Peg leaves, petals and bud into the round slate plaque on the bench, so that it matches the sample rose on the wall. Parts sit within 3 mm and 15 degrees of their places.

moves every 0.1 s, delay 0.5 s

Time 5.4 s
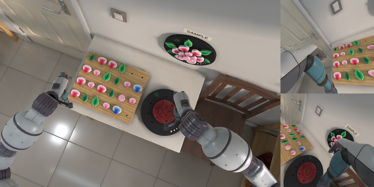C576 R536771298500600499497501600083t521486652i522625654m508554593e627745206 L395795322500600499501499400119t522514652i530370654m506370654e321777216

Re499481494 Le502482492
Re499481494 Le502482492
Re499482494 Le503483492
Re498481494 Le504482492
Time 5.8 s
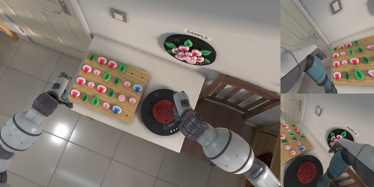C576 R536771298500600499497501600083t521486652i522625654m508554593e627738203 L395795322500600499501499400119t522514652i530370654m506370654e321770213

R501500500e497480493 L499499500e504480492
Re497479493 Le505480492
R500500500e497483494 L500500499e505484493
Re497487496 Le504488494
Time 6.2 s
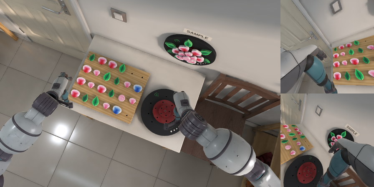C576 R536771298500600499497501600083t521486652i522625654m508554593e627730200 L395795323500600499501499400119t522514652i530370654m506370654e322762210

R500500500e497490496 L500500500e504491496
Re498491496 Le503491496
R500496500e498492496 Le503491497
Re498494497 L500499499
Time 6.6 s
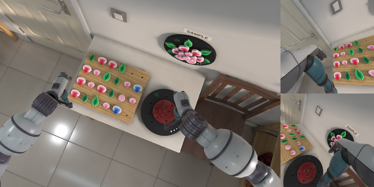C576 R536771298500600499498501600083t521486652i522625654m508554593e626721198 L395795322500600499502499400119t522514652i530370654m506370654e324754206

hold
R500498500 L500497500
hold
hold
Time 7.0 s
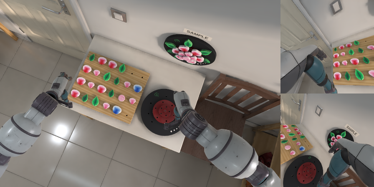C576 R536771298500600499498501600083t521486652i522625654m508554593e625716196 L395795323500600499501499400119t522514652i530370654m506370654e325750204

L500496501
hold
hold
R500499492500498500500t500501500i499498500 L499498498
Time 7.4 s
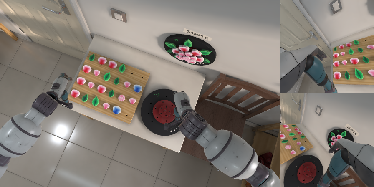C576 R536771297500600499498501600083t521486652i522625654m508554593e624715195 L395795322500600499501499400119t522514652i530370654m506370654e326748203

R500499482500497500500t500504501i499495500 L496498494
R501498465501494500500t500508501i500493500 L493498487
R501498450501491499500t500510501i500494499 L489498481
R501498440500490500500t500511500i500494498e520493455 L485498474
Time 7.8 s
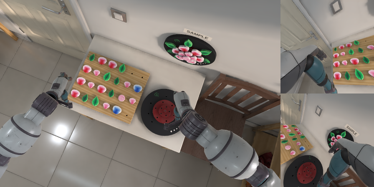C576 R536770298500600499498501600083t521486652i522625654m508554593e624715195 L395795322500600499501499400119t522514652i530370654m506370654e326748203

R501499438500489500500t500510500i500494499 L482498469
R501499446500490500500t500510500i500492500 L479498465
R500501457499492500500t500511500i500490496 L476502460
R500501471499495501500t500510497i501489490 L473500456
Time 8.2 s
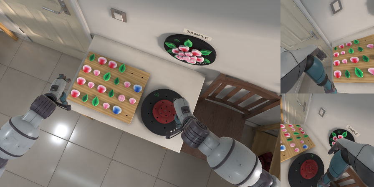C576 R536770287500600500491500600073t522492653i521617656m508554593e627715189 L393795319500600499501499400119t522514652i530370654m506370654e324747201

R500500483499497500500t501511491i502490486 L471499453
R500500492499498500500t502511484i502494489 L469499450e472469448
Rt502509484i501497492 L468499447e474463445
Ri501498494 L467499446e477459441
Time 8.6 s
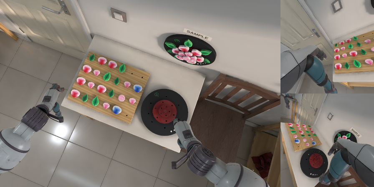C576 R537770263501600501476499597055t522505653i522607655m508554593e635713170 L385794305500600500501500400119t522514652i530370654m506370654e315744189

Rt500502495 L467500445
L467499445500500500500
R500500500 L468500445
Rt501500499 L469499448
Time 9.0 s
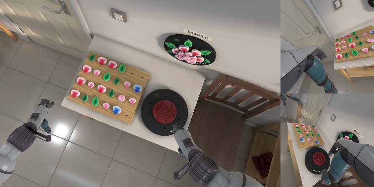C576 R537770256500600501472499596033t524520641i524594640m508554593e637712162 L372794284500600500502500400119t522514652i530370654m506370654e303735168

Rt500500499 L470499451
L472499455e506454456
L474500458
L477500463
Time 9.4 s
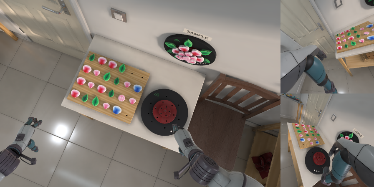C576 R537770256500600501472500596029t524524634i525593635m508554593e637712162 L358794260499600501501501400119t522514652i530370654m506370654e296716143

L480500467
Rt500500501 L484500474
L487500479
L491500486
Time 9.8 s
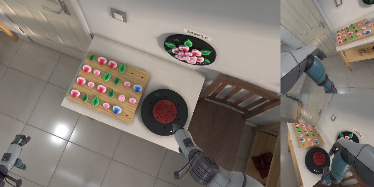C576 R537770256500600501472499596029t524524633i525593635m508554593e637712162 L346794239500600501501501400119t522514652i530370654m506370654e296694122

L495500492
L498501496
hold
L500500500
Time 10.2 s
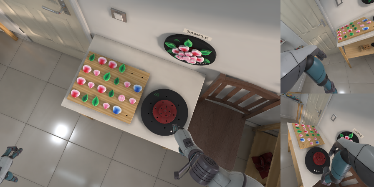C576 R537770256500600501472499596029t524524633i525593635m508554593e637712162 L338794226500600501502501400119t522514652i530370654m506370654e301680109

hold
hold
B502502499
B505506496
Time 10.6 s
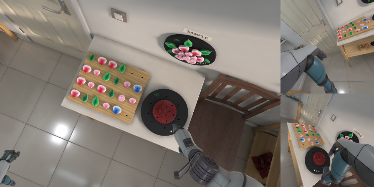C576 R537770256500600501472500596029t524524634i525593635m508554593e637712162 L336794223500600500502500400119t522514652i530370654m506370654e302676106

B508510493
B511514490
B515518487
B518521485
B521524483
B524527481
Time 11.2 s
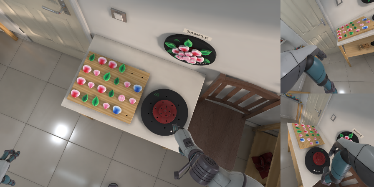C576 R537770257500600501473499596029t524524634i525593635m508554593e636712162 L336794224500600500501500400119t522514652i530370654m506370654e301676108

B526530478
B528532476
B530534475
B531536475
